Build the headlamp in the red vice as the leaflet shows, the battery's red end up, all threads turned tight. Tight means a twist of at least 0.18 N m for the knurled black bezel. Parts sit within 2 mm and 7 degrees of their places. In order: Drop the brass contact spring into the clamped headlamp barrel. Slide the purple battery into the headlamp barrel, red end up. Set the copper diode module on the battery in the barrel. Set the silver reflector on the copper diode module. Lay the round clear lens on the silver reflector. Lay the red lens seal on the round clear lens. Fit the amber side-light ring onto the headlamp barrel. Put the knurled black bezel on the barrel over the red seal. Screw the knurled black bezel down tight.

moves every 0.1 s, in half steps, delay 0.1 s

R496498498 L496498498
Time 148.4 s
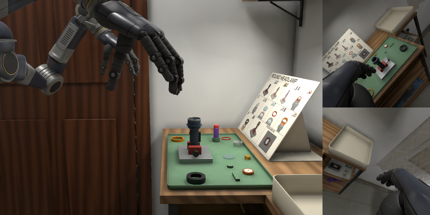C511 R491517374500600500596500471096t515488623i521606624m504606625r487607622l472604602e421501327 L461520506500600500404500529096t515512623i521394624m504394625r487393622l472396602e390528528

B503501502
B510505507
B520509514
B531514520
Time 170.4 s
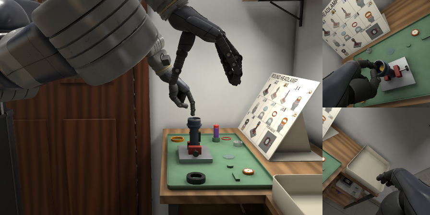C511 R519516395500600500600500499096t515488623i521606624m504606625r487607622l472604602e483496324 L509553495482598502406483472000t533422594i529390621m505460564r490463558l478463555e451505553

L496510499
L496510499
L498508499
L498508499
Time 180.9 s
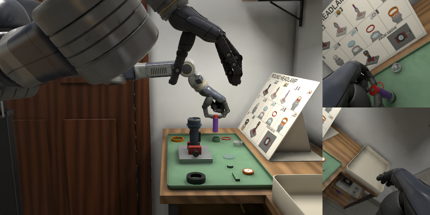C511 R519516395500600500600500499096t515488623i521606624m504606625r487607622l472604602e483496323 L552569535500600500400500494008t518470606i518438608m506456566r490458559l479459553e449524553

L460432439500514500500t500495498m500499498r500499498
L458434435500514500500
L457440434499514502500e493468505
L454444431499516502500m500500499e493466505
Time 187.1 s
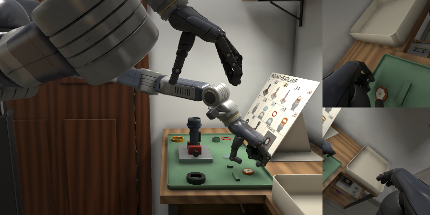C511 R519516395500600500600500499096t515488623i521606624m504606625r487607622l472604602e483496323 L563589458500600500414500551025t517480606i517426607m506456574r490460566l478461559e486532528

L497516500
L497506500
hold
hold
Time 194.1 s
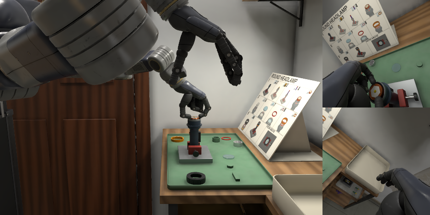C511 R519516395500600500600500499096t515488623i521606624m504606625r487607622l472604602e483496323 L527561496500600500406500466017t517475607i517432608m506455565r490458557l478459552e457520551

Lt500502500i500498500
Lt499503500i499497500
Lt499505500i499493500m500501503r500500502l500500502
Lt499503500m500501505r501502503l500501504
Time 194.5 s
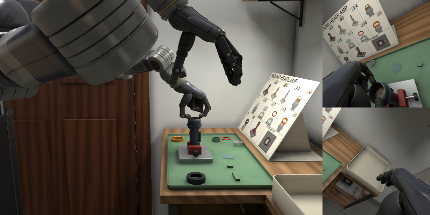C511 R519516395500600500600500499096t515488623i521606624m504606625r487607622l472604602e483496323 L527561496500600500406500466019t517477607i517431609m506455565r490458557l478459552e457520551

Li500496499m500501507r500502506
Li500499499m500500506l501502504
Lr500500504
Lm500500502r500500502l501501503
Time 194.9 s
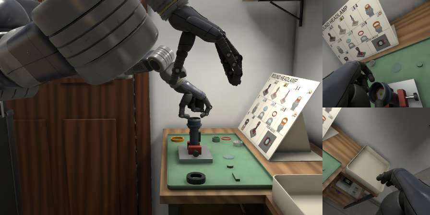C511 R519516395500600500600500499096t515488623i521606624m504606625r487607622l472604602e483496323 L527561496500600500406500466024t516480607i517426608m506457572r490460563l478460557e457520551

Lr500500502
Lm500500501
hold
L502492501500496500500
L510480506500492500500
L527476515500482500500
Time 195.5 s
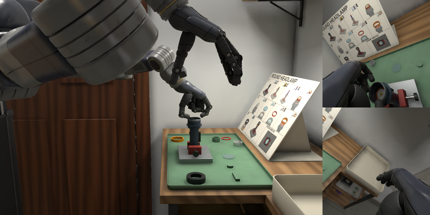C511 R519516395500600500600500499096t515488623i521606624m504606625r487607622l472604602e483496323 L527560496500600500406500465024t516480607i517426608m506456574r490460566l479461560e457519551

L545478528500472500500e539478486
L555488534501466498500
L558500537501462498500
L556510536500462500500
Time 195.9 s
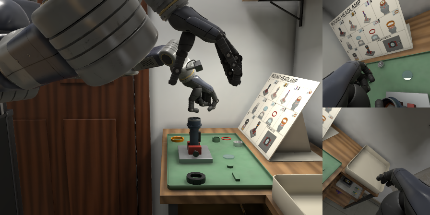C511 R519516395500600500600500499096t515488623i521606624m504606625r487607622l472604602e483496324 L536556501500600500415500448024t516480607i517426608m506456574r490460566l479461560e464516549

L555518534500464500500
L553526533501464498500e542502473
L552532532501464498500
L549536532501464498500
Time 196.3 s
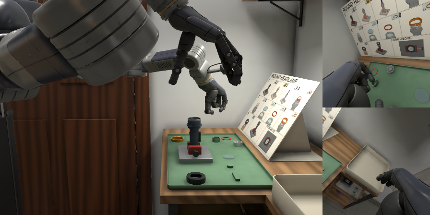C511 R519516395500600500600500499096t515488623i521606624m504606625r487607622l472604602e483496324 L549560509499600500433499426024t516480607i517426608m506456574r490460566l479461560e473517543

L546540529501462498500
L545540528501462498500
L545544528500464500500
L545544528500464500500
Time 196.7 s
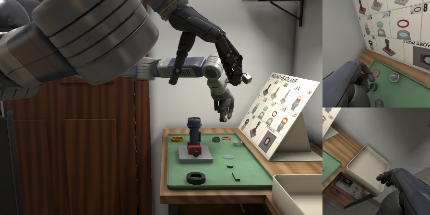C511 R519516395500600500600500499096t515488623i521606624m504606625r487607622l472604602e483496323 L559569516500600500456500410024t516480607i517426608m506456574r490460566l479461560e482520536

L542546525501464498500
L539544523501466498500e539510446
L531538519501472498500e537506448
L519524514501480498500
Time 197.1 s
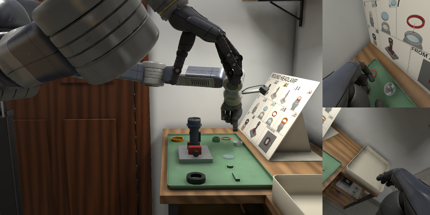C511 R519516395500600500600500499096t515488623i521606624m504606625r487607622l472604602e483495323 L569580522499600500482500402024t516480607i517426608m506456574r490460566l479461560e491524525

L505510507
L499500502
hold
hold
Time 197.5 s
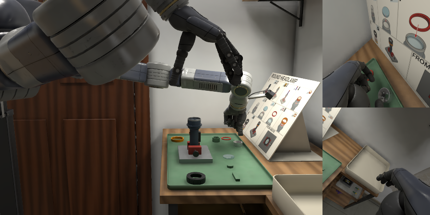C511 R519516395500600500600500499096t515488623i521606624m504606625r487607622l472604602e483496323 L572583523500600500491500400024t516480607i517426608m506456574r490460566l479461560e494525520

L498512499
L498526499
L497534500
L497536500
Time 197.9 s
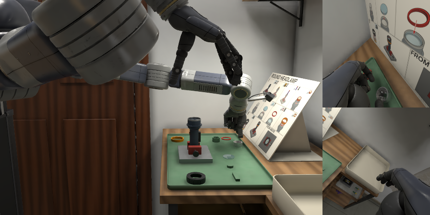C511 R519516395500600500600500499096t515488623i521606624m504606625r487607622l472604602e483496323 L572586523500600500490500400024t516480607i517426608m506456574r490460566l479461560e494526520

L497528500
L497516500
L498506499
L498500499
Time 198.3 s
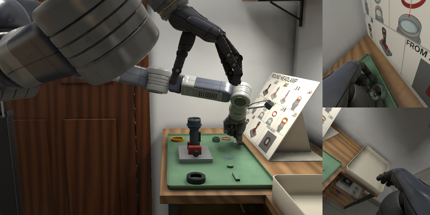C511 R519516395500600500600500499096t515488623i521606624m504606625r487607622l472604602e483496323 L572592524500600500490500400024t516480607i517426608m506456574r490460566l479461560e494529518

hold
Lt500497500i500504500
Lt501496500i501505500
Li501505500
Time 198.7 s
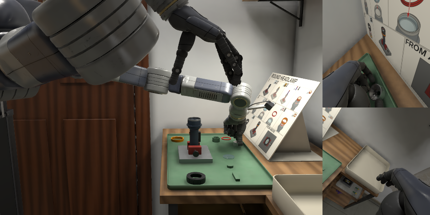C511 R519516395500600500600500499096t515488623i521606624m504606625r487607622l472604602e483496323 L572593523500600500490500400022t516479607i517428608m506456574r490460566l479461560e494529518

Lt501496500i501505500
Li500505500
Lt500500499i499500500
Li500502499m500500499l500500499
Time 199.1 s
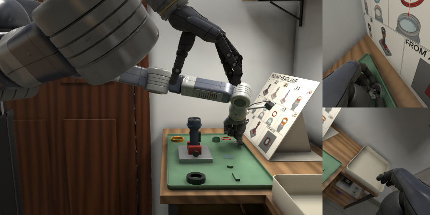C511 R519516395500600500600500499096t515488623i521606624m504606625r487607622l472604602e483496323 L572592523500600500490500400017t517476607i517432608m506456574r490460566l479461560e494529518

Lt500498498i501503498m500500497r500499498l500500498
Lt500498499r500500497l501500497
Lt500496499i501504499m500500497r500500497
Lt500496499i501506498m500500497r500500497l501499497
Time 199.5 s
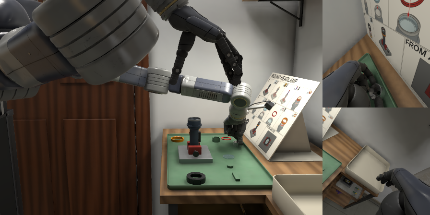C511 R519516395500600500600500499096t515488623i521606624m504606625r487607622l472604602e483496323 L572592523500600500490500400017t517476606i518432607m506456571r490460564l479461557e494529518

Lt500495499m500500497r500500497
Li501507498m500500497r500500497l500500498
L497498500m500500497r500500497l500500498
L496488499500502500500
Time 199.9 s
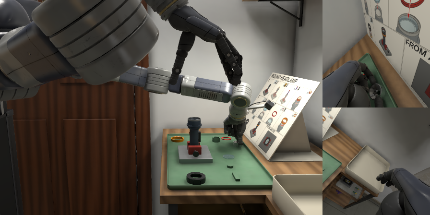C511 R519516395500600500600500499096t515488623i521606624m504606625r487607622l472604602e483496323 L572592523500600500490500400016t517476607i518432608m506456568r490460560l479460554e494529518

L493474496500506500500m500500497r500499497l500499498
L481458489500516500500e481482534
L466450481500526500500e468480552
L459446477500532500500m500499498r500499499l500499499e463478555
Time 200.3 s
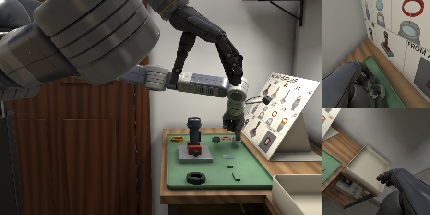C511 R519516395500600500600500499096t515488623i521606624m504606625r487607622l472604602e483495323 L569586522500600500482500402016t517476607i518432608m506456564r490459557l478460552e492527522

L456446475500534500500
L454446474500536500500
L455448472499536502500r499499499
L455450472499534502500
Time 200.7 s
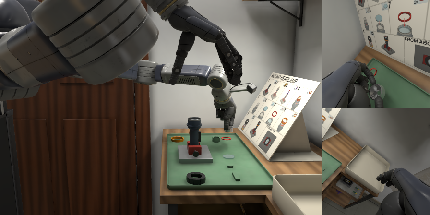C511 R519516395500600500600500499096t515488623i521606624m504606625r487607622l472604602e483496323 L560574516500600500457501410017t517476607i518432608m506455563r490458557l478459551e483523534

L454450474500534500500
L451452471500534500500e467476529
L450454470499534502500
L450456470499534502500
